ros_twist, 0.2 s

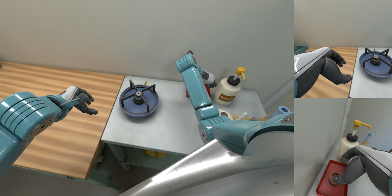R 415 -534 89, 30 -33 -90, -75 -67 0, 58, tips 15 10 125, 24 83 126, 6 83 125. L 435 10 219, 2 -42 -91, -100 -4 0, 40, tips 15 -19 124, 21 -75 125, 4 -74 125. Base. Head -28 52. Camera 107 -35 607, 54 -29 -79, -47 -88 0

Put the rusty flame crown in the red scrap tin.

right_twist: {linear: {x: -0.089, y: 0.000, z: 0.248}, angular: {x: 0.00, y: 0.00, z: 0.00}}
right_gripper: {position: 0.058}
right_thumb: {thumb_x: 0.000, thumb_y: 0.000, thumb_z: 0.000}
right_index: {index_x: 0.000, index_y: 0.000, index_z: 0.000}
right_middle: {middle_x: 0.000, middle_y: 0.000, middle_z: 0.000}
left_twist: {linear: {x: 0.000, y: 0.000, z: 0.000}, angular: {x: 0.00, y: 0.00, z: 0.00}}
left_gripper: {position: 0.040}
left_thumb: {thumb_x: 0.000, thumb_y: 0.000, thumb_z: 0.000}
left_index: {index_x: 0.000, index_y: 0.000, index_z: 0.000}
left_middle: {middle_x: 0.000, middle_y: 0.000, middle_z: 0.000}
cmd_vel: {linear: {x: 0.000, y: 0.000}, angular: {z: 0.00}}
head: {pan: 0.00, tilt: 0.00}
